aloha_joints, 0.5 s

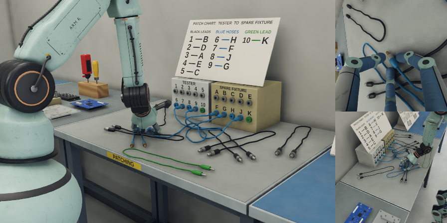R joints 2 33 135 136 47 9, 458 108 20, 59 48 -65, -55 -34 -76, 26, tips 0 -20 146, 17 9 146, -22 10 147. Torso joints 272. Base. Camera -370 -846 415, 67 69 -26, 71 -70 -4
[0.038, 0.577, 2.352, 2.369, 0.818, 0.161, 0.19, 0.000, -0.020, 0.146, 0.017, 0.009, 0.146, -0.022, 0.010, 0.147, 0.272, 0.000, 0.000, 0.000]

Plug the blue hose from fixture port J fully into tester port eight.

[0.035, 0.609, 2.341, 2.385, 0.830, 0.139, 0.20, 0.000, -0.020, 0.146, 0.018, 0.012, 0.148, -0.018, 0.017, 0.148, 0.272, 0.000, 0.000, 0.000]
